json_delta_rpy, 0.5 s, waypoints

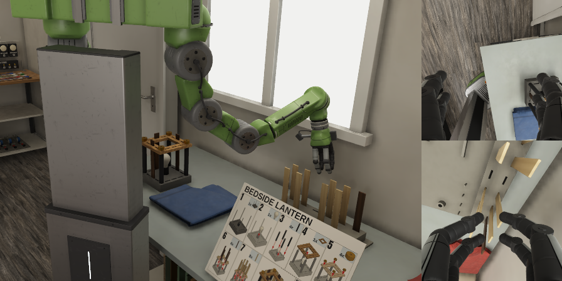R 391 -617 242, -4 -24 -97, 99 -16 0, 22, tips 18 -19 147, 18 19 147, -18 19 146, -18 -19 147. L 470 421 341, 0 -1 -100, 75 -66 0, 126, tips 18 74 147, 18 -74 147, -18 -74 147, -18 74 147. Base. Camera -1037 -604 826, 90 26 -34, 29 -95 4

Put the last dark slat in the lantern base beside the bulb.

{"right": {"position": {"x": -55.1, "y": -141.4, "z": -8.8}, "rotation": {"roll": -0.5, "pitch": 0.1, "yaw": -22.6}, "thumb": {"thumb_x": 0.0, "thumb_y": -0.1, "thumb_z": 0.0}, "index": {"index_x": 0.0, "index_y": -0.4, "index_z": 0.0}, "middle": {"middle_x": 0.0, "middle_y": 0.1, "middle_z": 0.0}, "ring": {"ring_x": 0.0, "ring_y": 0.3, "ring_z": -0.1}}, "left": {"position": {"x": 0.0, "y": -1.2, "z": 0.4}}}
